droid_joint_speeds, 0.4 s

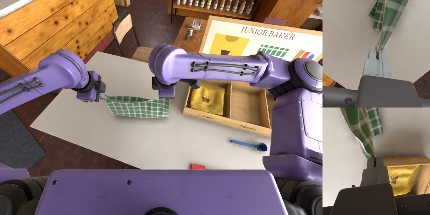R joints 96 27 98 118 -56 -120 42, 413 -16 235, 28 0 -96, 96 0 28, 2. L joints 95 75 97 137 -60 -108 6, 413 239 218, 29 0 -96, -96 -1 -29, 3. Torso joints 702. Base. Head 0 60. Camera 117 0 641, 50 0 -87, 0 -100 0

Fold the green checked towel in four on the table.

[0.47, -0.04, 0.11, -0.04, 0.46, -0.17, 0.13, 0.99, 0.41, -0.03, 0.20, -0.02, 0.59, -0.41, 0.24, 0.95, -0.002, 0.000, 0.000, 0.000, 0.00, 0.00]
